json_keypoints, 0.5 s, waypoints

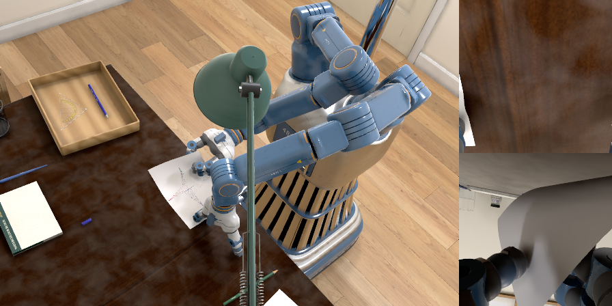R 549 -57 82, 96 -3 -26, 0 99 -13, 13, tips 0 -18 115, 15 18 117, -15 17 117. L 605 128 24, 0 6 -100, -5 100 6, 115, tips 0 72 116, 15 -70 117, -15 -70 117. Camera 1138 578 1175, -48 -42 -77, -76 63 13
{"right": {"points": [433.7, -53.4, 113.3, 549.4, -73.5, 83.9, 549.3, -40.7, 79.7], "thumb": [0.0, -18.2, 115.3], "index": [15.0, 17.8, 117.1], "middle": [-15.2, 17.1, 117.2]}, "left": {"points": [604.8, 120.7, 144.0, 601.1, 195.3, 28.4, 608.1, 61.1, 20.0], "thumb": [0.0, 71.8, 115.6], "index": [14.8, -70.5, 117.1], "middle": [-15.3, -70.5, 117.4]}}

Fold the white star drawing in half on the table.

{"right": {"points": [434.0, -53.5, 113.1, 549.7, -69.8, 83.1, 549.7, -44.6, 80.0], "thumb": [0.0, -11.4, 113.9], "index": [15.0, 18.0, 117.3], "middle": [-15.2, 13.4, 117.2]}, "left": {"points": [604.9, 119.7, 142.1, 600.7, 195.2, 27.2, 607.8, 61.1, 17.7], "thumb": [0.0, 72.0, 115.6], "index": [14.2, -69.6, 117.4], "middle": [-14.7, -70.2, 117.5]}}
